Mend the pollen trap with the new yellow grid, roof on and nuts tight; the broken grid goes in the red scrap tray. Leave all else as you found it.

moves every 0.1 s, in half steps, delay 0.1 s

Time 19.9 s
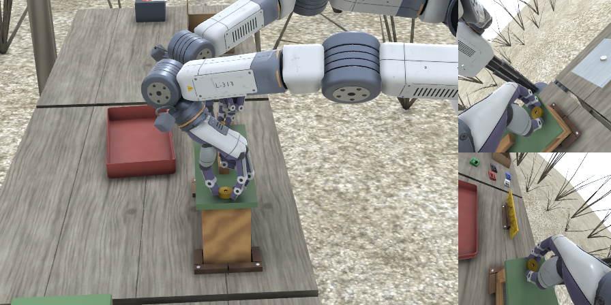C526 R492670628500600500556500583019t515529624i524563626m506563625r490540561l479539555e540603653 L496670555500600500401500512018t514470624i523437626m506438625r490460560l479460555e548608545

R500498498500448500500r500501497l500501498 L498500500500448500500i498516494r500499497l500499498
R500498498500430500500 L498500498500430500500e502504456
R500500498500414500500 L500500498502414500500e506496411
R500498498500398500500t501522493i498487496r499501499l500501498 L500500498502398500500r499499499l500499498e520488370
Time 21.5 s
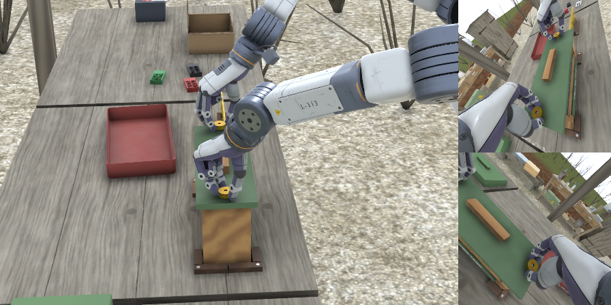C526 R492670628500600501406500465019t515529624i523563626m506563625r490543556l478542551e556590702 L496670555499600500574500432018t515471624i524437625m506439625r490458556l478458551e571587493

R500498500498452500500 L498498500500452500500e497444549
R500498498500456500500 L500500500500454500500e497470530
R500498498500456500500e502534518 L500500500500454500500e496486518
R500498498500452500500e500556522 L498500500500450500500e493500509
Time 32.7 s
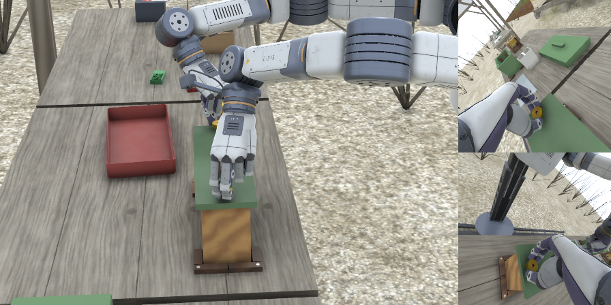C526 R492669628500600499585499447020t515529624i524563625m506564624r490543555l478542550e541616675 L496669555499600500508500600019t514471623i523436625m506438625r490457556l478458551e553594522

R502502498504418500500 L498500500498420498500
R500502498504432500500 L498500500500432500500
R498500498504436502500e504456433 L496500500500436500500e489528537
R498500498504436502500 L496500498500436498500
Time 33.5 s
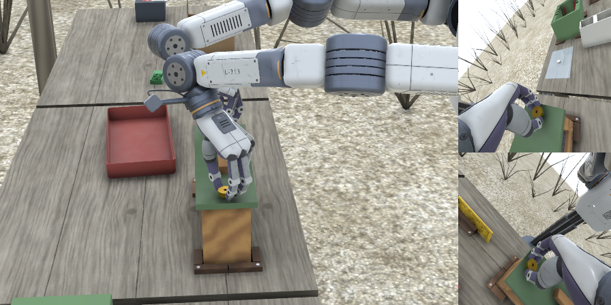C526 R492669628501600499595500530020t517529624i524564625m506563624r490543555l478542550e540608648 L496669555500600499429501571019t515470623i524435625m506437625r490457556l478458551e548605538

R498500500502498502500
hold
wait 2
L500500498
Rt497518494i499491497
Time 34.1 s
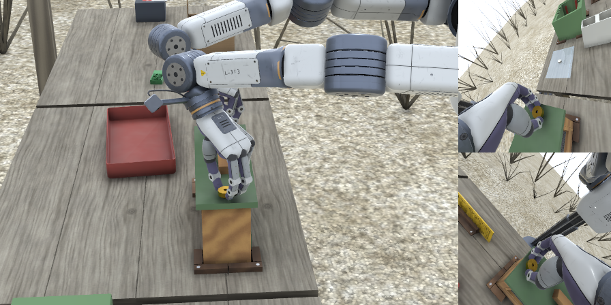C526 R492669628501600499595500532020t517529624i524564625m506563624r490543555l478542550e540607648 L496669555500600499428501570019t515470623i524435625m506437625r490457556l478458551e548605539

hold
Lt504485495i498510497m500507497
R500500500502502502500t499511497i499495499m500496499 L498500498500502500500t503491497i499506498m500504498
R500500500502506502500t500502500i499499500m500499500 L498500496500506500500t500498500i500501500m500501500
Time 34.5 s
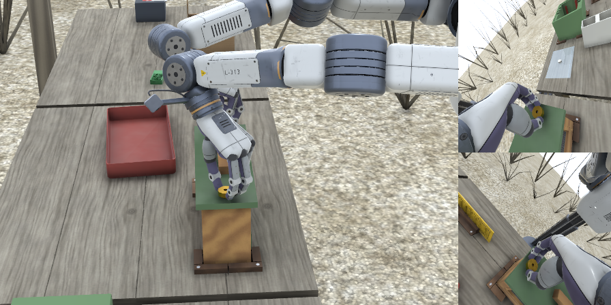C526 R492669628501600499595500532020t515529624i524564625m506563624r490543555l478542550e540607648 L496669555500600499428501570019t516470623i523435625m506437625r490457556l478458551e548605538

R500500500502512502500t501498500i500502500m500502500 L498500496500512498500t500502500i500498500m500498500
R498500500502526500500t500497500i500504500m500504500 L498500496500526498500t500504500i500496500m500496500
R498502502502542500500t500494500i500508500m500508500r500499502l500499501 L498502496502542498500t501507500i500493500m500491500r500501501l500501501
R498502502502564500500t499493500i500508500r500497503l501497503e497518536 L498500498502564498500t500508500m501491500r500502504
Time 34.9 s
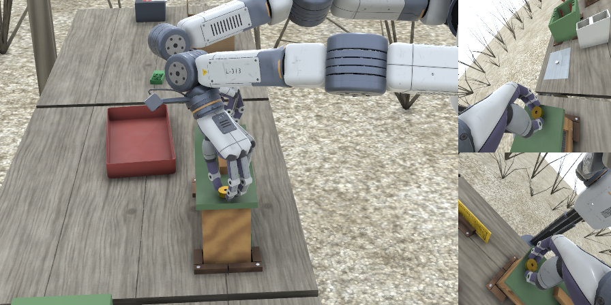C526 R492669627501600500597500525024t516527624i524566625m507565625r490543555l478542550e540608649 L495669555500600499434501575024t515472624i523433625m505435625r490457556l478458551e548604538

R498502504502586502500t499495500i500505500m500505500r500499505l500499504 L500500500500584498500t500505501i500497500r500501503l501502505
R498500504502606500500r500499504l501499503 L502498504500606500500m501498500r500501507l501501504e519444448
R498498504502618500500r500500507l501500506 L502498502500618500500l501502504
R500498502500626500500e518488651 L502498500500624500500m500501500l501502503
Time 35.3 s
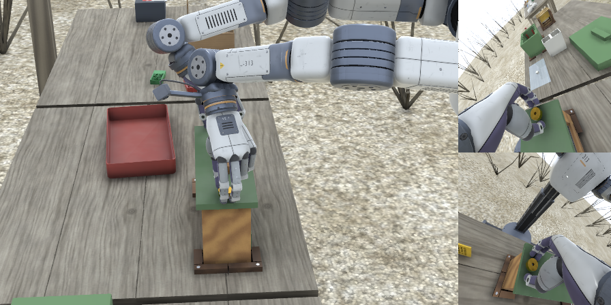C526 R492670628500600501596500473037t515521624i524573625m507572625r490541560l478540554e540610659 L495669555500600499480501598037t515479624i523427625m506426625r490459560l479460555e551597530

R500496500500628500500 L502502498500626498500r500500502l501501503e536460416
R500496500500628500500r500500502 L502500500500626498500r500500502
R500496500500628500500l500500501 L502500500502626498500e549478403
R502500500500626502500 L502502500502624500500l500499501
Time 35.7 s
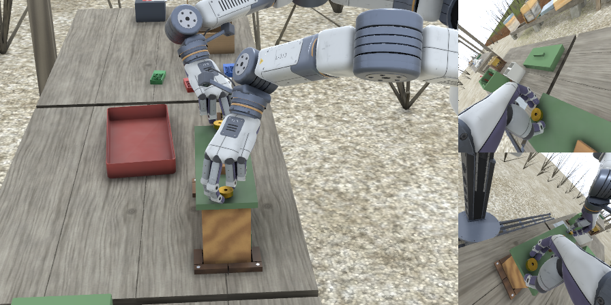C526 R492669628502600501546500411038t515520624i524573625m507573625r490541565l479539559e545606686 L495669555501600499559501581037t515479625i523427625m506427625r490459565l479462558e557589515

R502500500498622502500 L502500498502620500500e556500406
R502500498498610502500 L500500500502610500500
R502500498500600502500e530398501 L500500498502600500500e543504440
R502502498500584500500 L498502498502582500500e530500461
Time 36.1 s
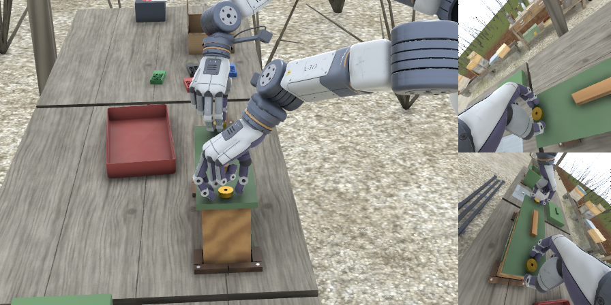C526 R492669628502600500468501405038t515520624i524573625m507573625r490540566l479539560e555596702 L495669555500600499599500514037t515479625i523427625m506427625r490459566l479461559e567588498

R500500500500564500500 L498500496502562500500
R500500502500550500500e507422447 L498500498502548500500
R500500504500544500500e506450461 L498500500502544500500
R500500502500544500500e504474478 L498500500500542500500
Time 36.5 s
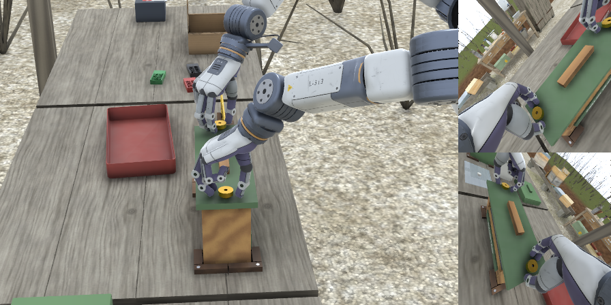C526 R492669628501600500429501430038t515520624i524573625m507573625r490540566l479539560e557577694 L496669555500600499595500468037t515479625i523427625m506427625r490459566l479461559e572589492

R500500500500544500500e501486486 L500502502500542500500
R500500498500552500500e497496490 L498500500500550500500e504556476
R500500498500560500500e492514501 L498500500500560500500e501584472
R498500498500566500500e487532509 L500502498500566500500e498598478
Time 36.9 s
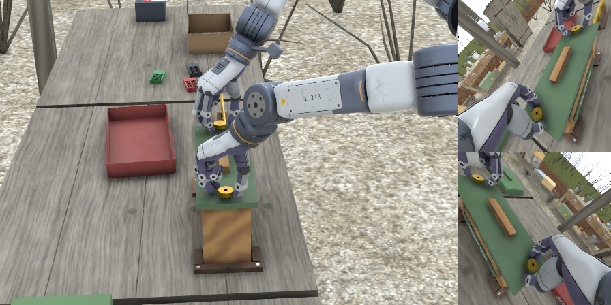C526 R492669628501600499414501450038t515520624i524573625m507573625r490540566l479539560e558574691 L495669555500600499584500446037t515479625i523427625m506427625r490459566l479461559e572594489

R496498498500570500500e481544508 L500500498500570500500
R498500500500582500500e472554497 L500502498500582500500
R498500502500594500500e464564483 L500498502502594500500
R498500502500604500500e460554456 L500500502502606500500
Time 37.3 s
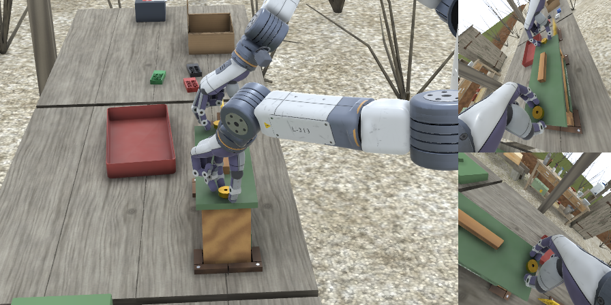C526 R492669628501600499400501499038t515520624i524573625m507573625r490540566l479539560e554581692 L495669554500600499547499412037t515479625i523427625m506427625r490459566l479461559e571609487

R498502500500614500500 L498500500500616500500
R500502498502624500500 L498502500500624502500
R502502500502626498500e464522397 L498502500500626500500
R502502500502628498500 L500502500500628500500
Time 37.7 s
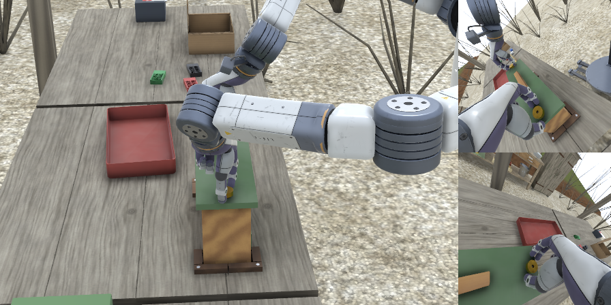C526 R492669628499600498419501558038t515520624i524573625m507573625r490540566l479539560e547589681 L495669555500600500486500401037t515479625i523427625m506427625r490459566l479461559e560616501

R500500500502626498500 L500498502498626500500
R502500500502606500500e485530425 L500498502498606500500e461488640
R502500500500572500500e496510458 L500498502496574500500e477480603
R502498500500544500500 L500498498496548500500
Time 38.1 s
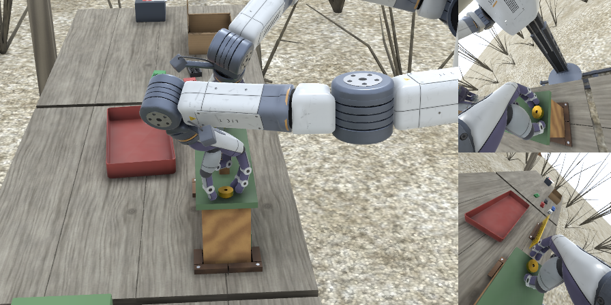C526 R492669628499600500497500600038t515520624i524573625m507573625r490540566l479539560e542596664 L495669555500600502413501450037t515479625i523427625m506427625r490459566l479461559e549616529

R502498500500536500500 L502498498498538500500
R500502498500536500500 L500500498498536500500
R498502500500536500500 L498500498498536500500
R498500500500536500500 L498500500498536500500
